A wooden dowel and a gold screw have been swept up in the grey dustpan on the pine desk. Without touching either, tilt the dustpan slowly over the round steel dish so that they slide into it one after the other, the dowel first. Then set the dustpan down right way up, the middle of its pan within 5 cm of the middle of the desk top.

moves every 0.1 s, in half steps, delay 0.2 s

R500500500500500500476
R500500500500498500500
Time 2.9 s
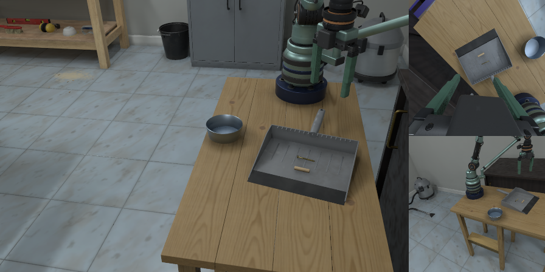C534 R567612458500600500446500584080

R500502503500494500500
R501506507500490500500
R502508512500484500500
R503512513500476500500
R504516517500468500500
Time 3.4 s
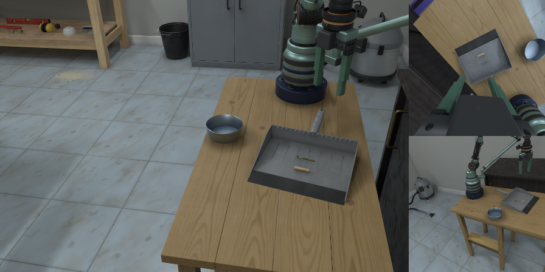C534 R567613459500600500441500581056

R503518523500462500500
R503520526500456500500
R504524527500448500500
R504528530500442500500
R505528532500442500500
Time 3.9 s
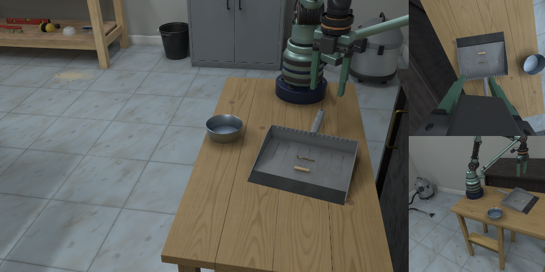C534 R568617464500600500418500557056

R504526530500440500500
R504524527500440500500
R504526527500440500500
R504526527500440500500
R504526527503440500500
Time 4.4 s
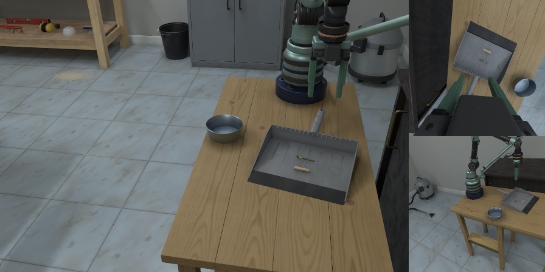C534 R569624472500600500400500506056

R505524525500440500500
R503524523500440500500
R502524522500440500500
R504522520500440500500
R504522520500440500500
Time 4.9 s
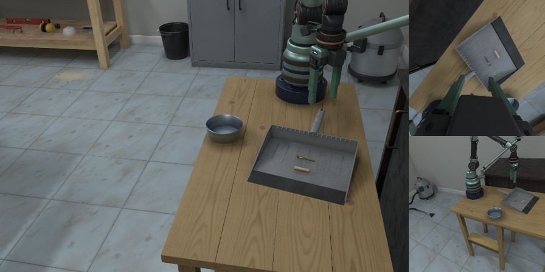C534 R570631479500600500412500453056

R502522519500440500500
R502522519500440500500
R502522519500440500500
R503522516500440500500
R501520514500438500500
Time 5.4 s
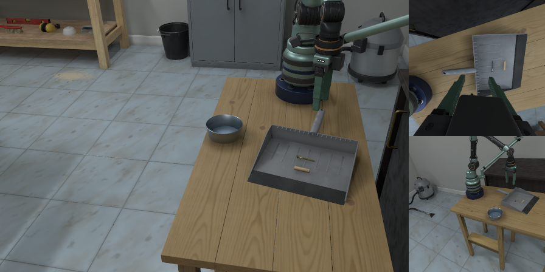C534 R571637484500600500449500414056

R501520514500438500500
R502520512500440500500
R502520512500440500500
R502518512500440500500
R502518509500440500500
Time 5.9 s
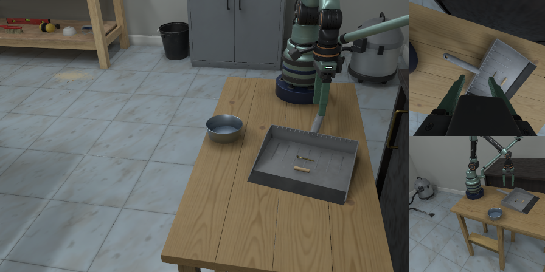C534 R572642487500600500503500400056

R501518507500440500500
R501518507500440500500
R499516506500440500500
R501516504500442500500
R501514504500446500500
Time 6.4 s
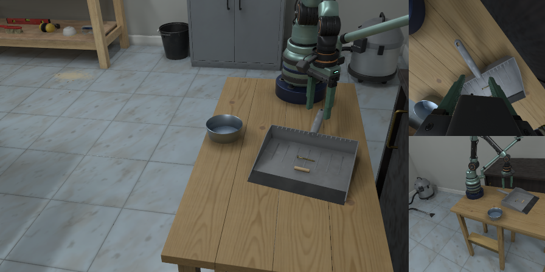C534 R572647490500600500555500416056

R501512504500452500500
R501510502500460500500
R500508500500468500500
R500506500500474500500
R500504500500482500500
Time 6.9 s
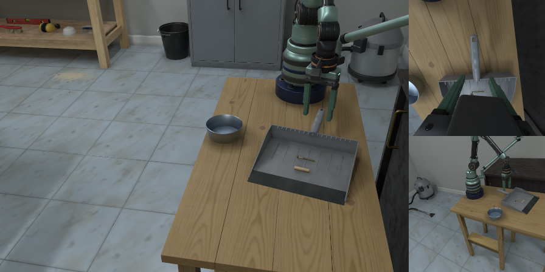C534 R572650490500600500585500447056

R500504500500488500500
R500502500500494500500
R500500500500498500500
hold
hold
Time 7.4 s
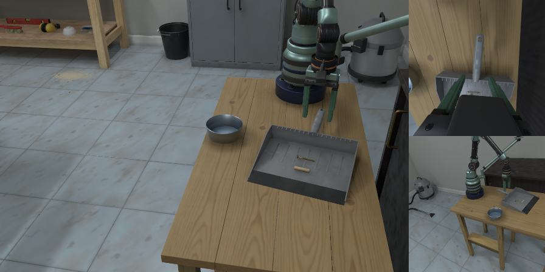C534 R572651490500600500591500459056

R499506498
R499516498
R499530498
R498544501500498500500
R498550501
R500546500
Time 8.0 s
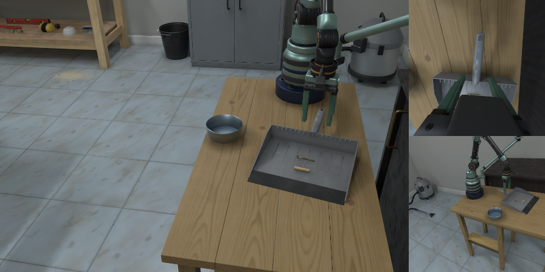C534 R572656490500600500591500459056

R502534499
R500522500
R500510500
hold
R500500500
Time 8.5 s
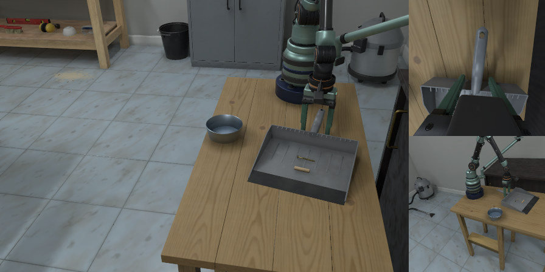C534 R572665490500600500591500459056

R500500500500500500460
R500500500500500500460
R500500500500500500460
R500500500500500500479
hold
hold
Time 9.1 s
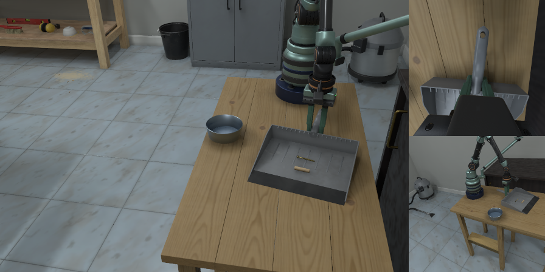C534 R572665490500600500591500459022

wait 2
R500494500
R500488500
R499476498
R500466497
R500454500
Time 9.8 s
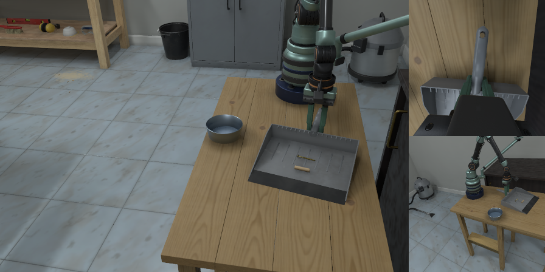C534 R572664491500600501591500459022

R500452500
R499462498
R499476498
R500488500
hold
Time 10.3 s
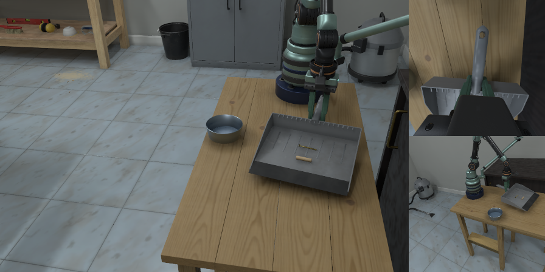C534 R572654490500600501591500459022

hold
R499498498497502500500
R497496497497506500500
R495494494497510500500
R491492492498514501500
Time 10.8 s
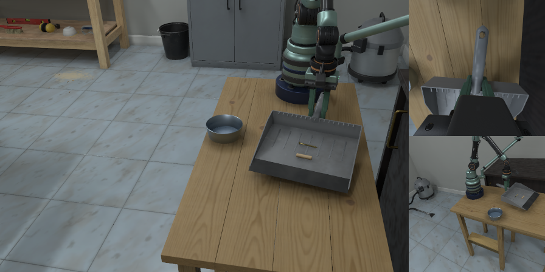C534 R572653490500600500591500459022

R487492490498520501500
R486490489497524500500
R481488487497530500500
R479486484497534500500
R476488483498536501500
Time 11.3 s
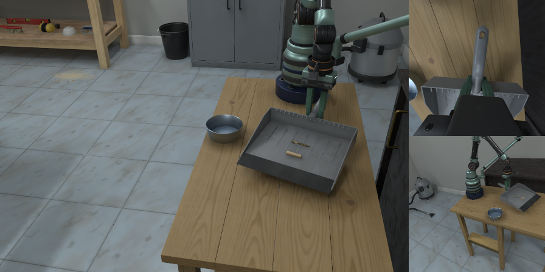C534 R569651488500600500584500446022

R475488482498536501500
R472488481497536500500
R471488480497536500500
R470488483497538500500
R470488483498538501500
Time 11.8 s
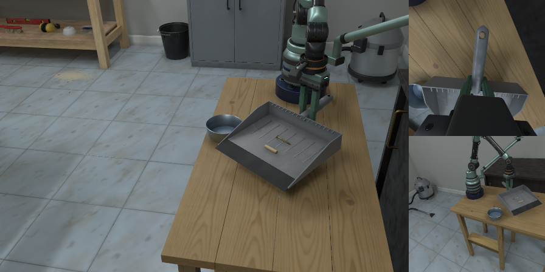C534 R563648484500600499562500421022

R469490481497538500500
R468490482497536500500
R468490482498536501500
R468490482498536501500
R466492484498538501500
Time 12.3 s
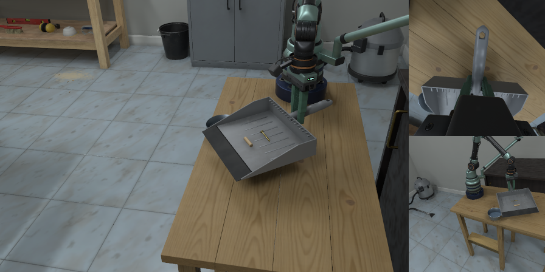C534 R555646479500600499531499405022

R465492485497538500500
R463492483497538500500
R463492483498536501500
R462494485500536500500
R462492485497538500500
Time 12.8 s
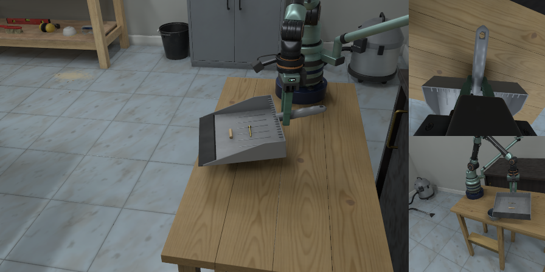C534 R546644475499600498496498400022

R462492485497538500500
R462492485497536500500
R460494486500536500500
R457494486497538500500
R456496487497538500500
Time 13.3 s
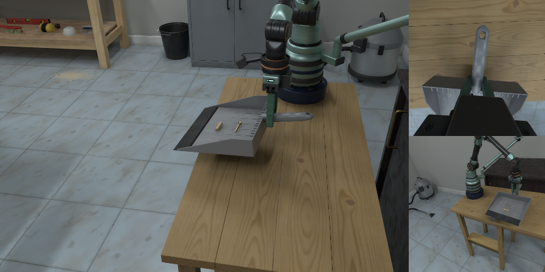C534 R536642471499600498462498407022

R457496488497536500500
R457496488499536498500
R456494487499538498500
R454496488500538500500
R456496490498536501500
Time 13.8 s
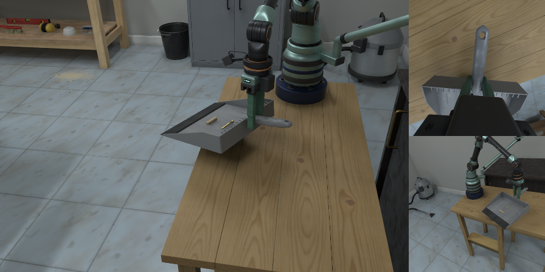C534 R525641468498600497433497426022

R454496491498536501500
R454496491498538501500
R452498492500538500500
R452496492498538501500
R451496494498536501500
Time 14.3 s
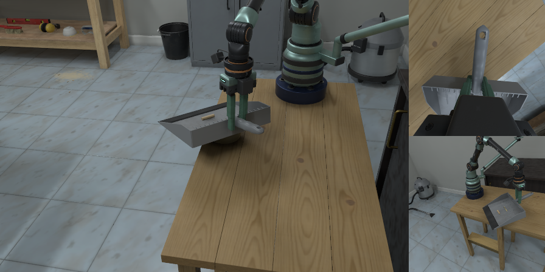C534 R513641465498600497412496453022

R451498494498536501500
R451498494498538501500
R451498494498538501500
R451498496498536501500
R449500498498536501500
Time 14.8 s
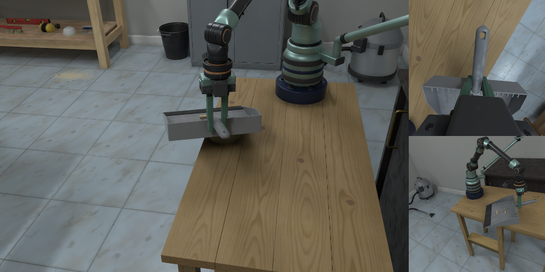C534 R502640463497600496402496483022

R449500498498538501500
R449500498498538501500
R449500498498536501500
R449500500497536500500
R447500502497538500500
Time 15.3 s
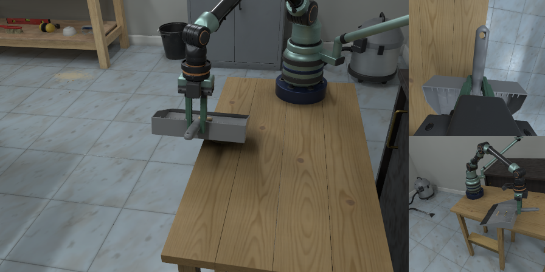C534 R489641462495600494402496518022

R448500503497538500500
R450502502497536500500
R451502504496534501500
R455502505496530501500
R461500503497526503500
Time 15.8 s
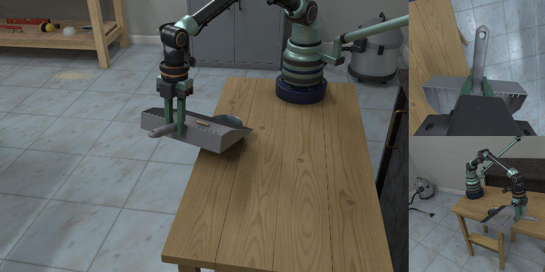C534 R474641462493600493415498553022

R467502501497522503500
R474502500497518503500
R480502501497512503500
R487500500497508503500
R492500499
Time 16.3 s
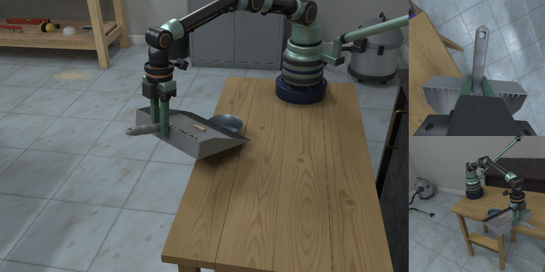C534 R465642463492599493430500571022

hold
R499500498
hold
hold
hold
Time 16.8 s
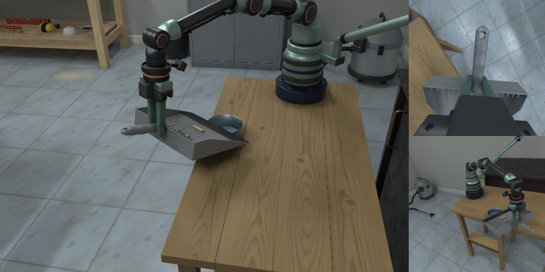C534 R464642463491599492432500573022

hold
hold
R497500497
hold
R497498497498502501500
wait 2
R502490499497500503500
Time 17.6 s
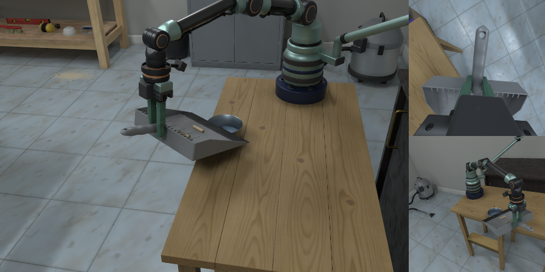C534 R464642463491599492432500573022

R504480502494500505500
R507476502494500505500
R508476504495500504500
R509476505495498504500
R509476505495498504500
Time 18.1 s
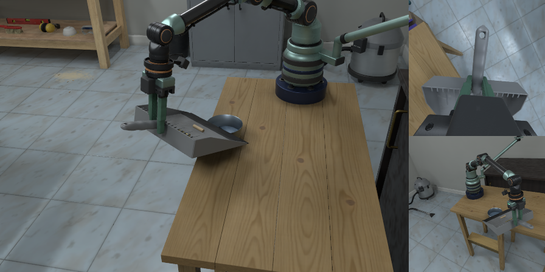C534 R464639463487599488433500574022

R509474505497500503500
R509474505497500503500
R508478506497500503500
R508484506495500504500
R508484506495500504500
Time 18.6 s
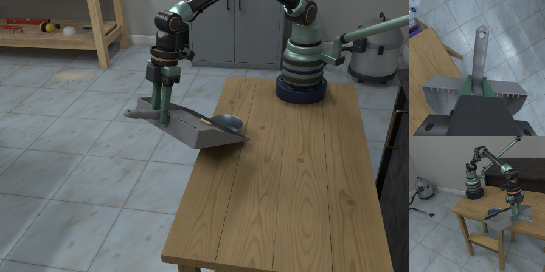C534 R466633464483597484432500573022

R508484506495500504500
R506484508495500504500
R506486508497500505500
R506486508497498505500
R508486506495500504500
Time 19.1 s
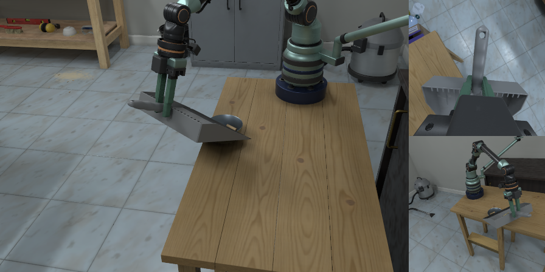C534 R468629465478595479432500574022

R508484506495500504500
R508484506495500504500
R506484508495500504500
R506486508495500504500
R508486506497500505500
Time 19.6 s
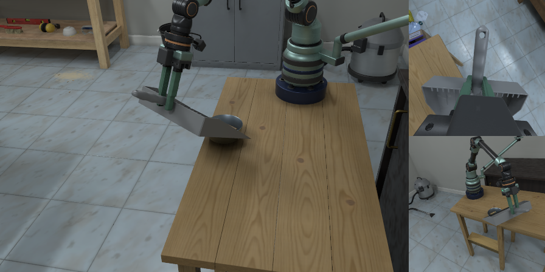C534 R470625467473593475432500573022

R508486506495500504500
hold
R501496502500500500500
R501500502
hold
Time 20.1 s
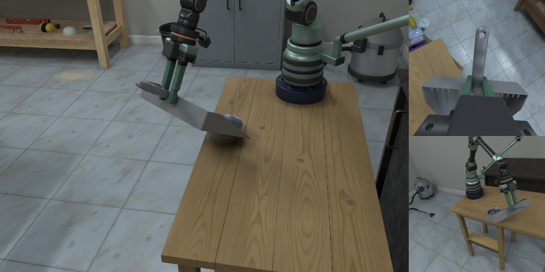C534 R471622468469590471432500573022

hold
R500498500
hold
R504498499502498499500
R514500499503498497500
R530502496505496493500
R548504492508492491500
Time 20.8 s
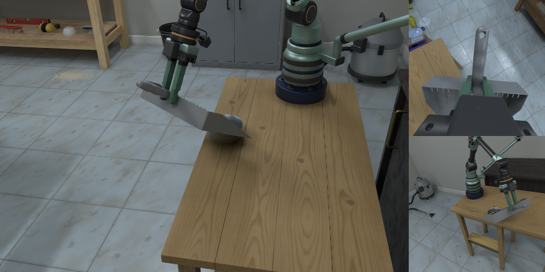C534 R472622468469591471431500573022

R567508487510488490500
R587514483513486487500
R602520479514484486500
R608522477514484486500
R609526478516482487500
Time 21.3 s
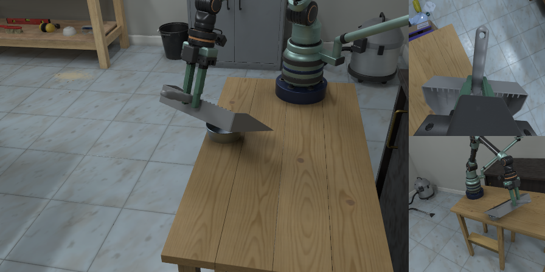C534 R488625465480595477425500566022

R609528478516482487500
R607532480517480489500
R606536481517480489500
R604540482518478490500
R601544485518478490500
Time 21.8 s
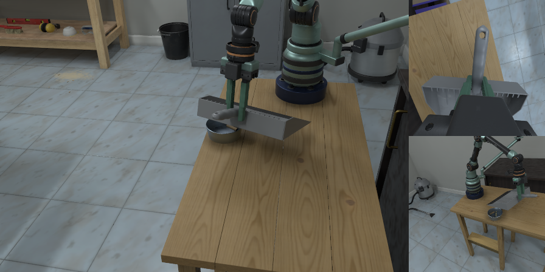C534 R516632460493599487415501553022

R596554489521476491500
R589562492521476491500
R573572495519476492500
R551580500518480493500
R528578503513488494500
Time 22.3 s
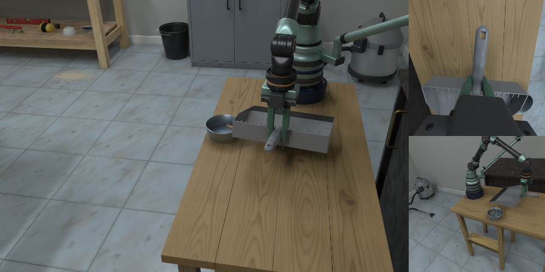C534 R541647456501600504406500535022

R513568503506494498500
R503550500
R498532501
R498516501
R500506500
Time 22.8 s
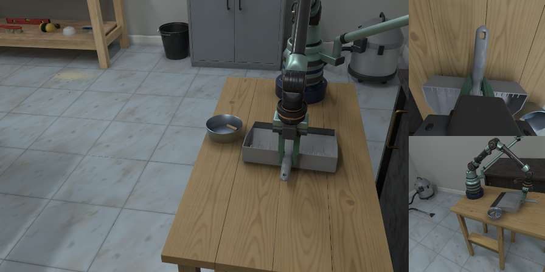C534 R547664457503599511404500526022

hold
hold
R500502500498500501534
hold
hold
hold
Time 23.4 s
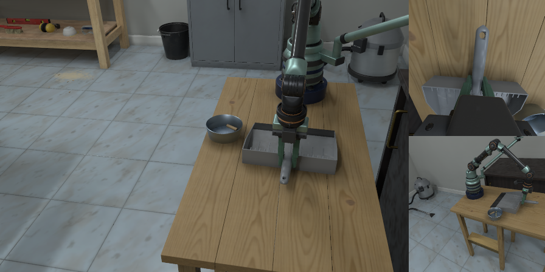C534 R547665457503599512404500526022

R497496500
R499490498
R499476498
R499462496
R498446494
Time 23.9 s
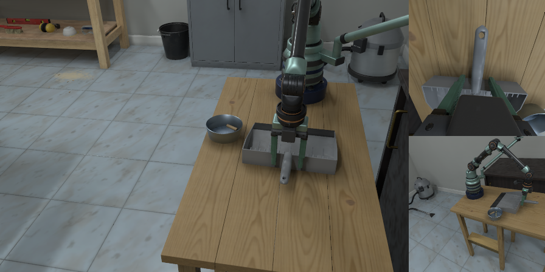C534 R547665457503599511404500527056

R498434491
R498432491
R498440494
R499454496
R499470498
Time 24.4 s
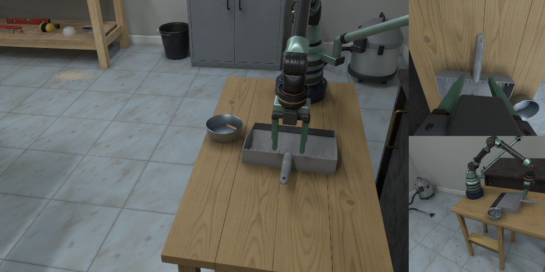C534 R546651455503599511404500527056

R500484500
R500494500
hold
hold
hold
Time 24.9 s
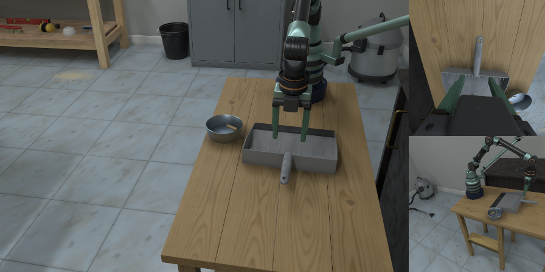C534 R546643454503599511404500527056

hold
hold
R501500502
hold
R500500500500500500500
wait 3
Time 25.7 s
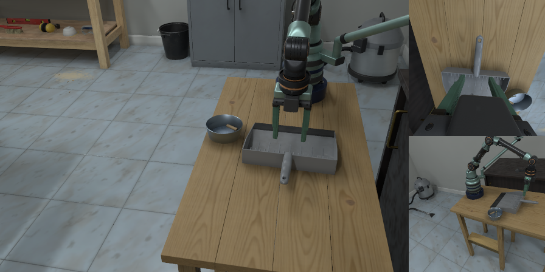C534 R546643454503599511404500527056

hold
hold
hold
hold
hold
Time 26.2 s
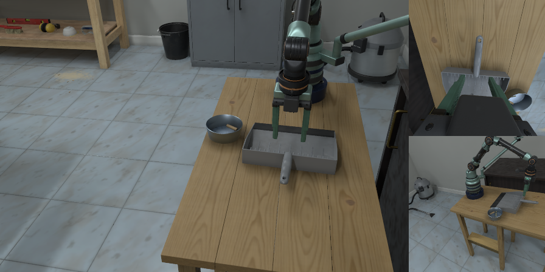C534 R546643454503599511404500527056

hold
hold
hold
hold
hold
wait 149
done
